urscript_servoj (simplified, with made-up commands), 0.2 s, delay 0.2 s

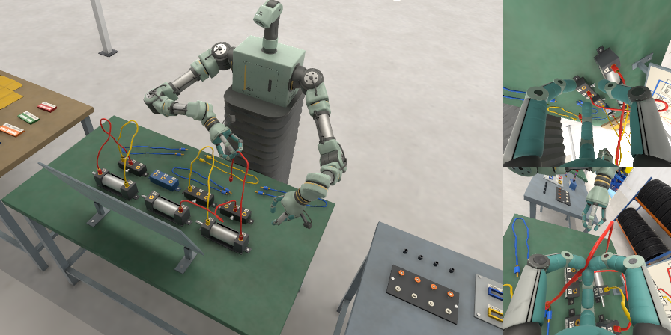R joints 61 35 -70 129 -150 48 -72, 451 71 281, 37 86 -35, 92 -39 0, 6, tips 0 -11 132, 8 6 132, -9 6 131. L joints 51 36 -18 77 121 -137 -112, 575 313 177, 10 -44 -89, 99 1 11, 40, tips 0 28 147, 24 -14 146, -24 -14 147. Torso joints 436. Base. Camera 1346 515 1234, -65 -27 -71, -44 90 6
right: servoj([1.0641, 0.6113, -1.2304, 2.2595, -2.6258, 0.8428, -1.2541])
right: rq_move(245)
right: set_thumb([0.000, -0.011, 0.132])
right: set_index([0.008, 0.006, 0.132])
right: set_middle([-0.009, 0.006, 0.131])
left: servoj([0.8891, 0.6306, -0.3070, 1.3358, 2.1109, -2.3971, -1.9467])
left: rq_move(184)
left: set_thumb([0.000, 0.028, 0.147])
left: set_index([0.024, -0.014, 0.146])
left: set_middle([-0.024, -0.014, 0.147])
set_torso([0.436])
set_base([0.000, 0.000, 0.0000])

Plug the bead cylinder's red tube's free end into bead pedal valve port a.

right: servoj([1.0765, 0.5834, -1.2562, 2.2250, -2.5781, 0.8038, -1.2882])
right: rq_move(255)
right: set_thumb([0.000, -0.008, 0.130])
right: set_index([0.005, 0.003, 0.129])
right: set_middle([-0.005, 0.004, 0.128])
left: servoj([0.6380, 0.9735, -0.3530, 1.9021, 2.2367, -2.0994, -1.2201])
left: set_index([0.024, -0.014, 0.147])
left: set_middle([-0.025, -0.014, 0.146])
set_base([0.000, 0.000, -0.0001])
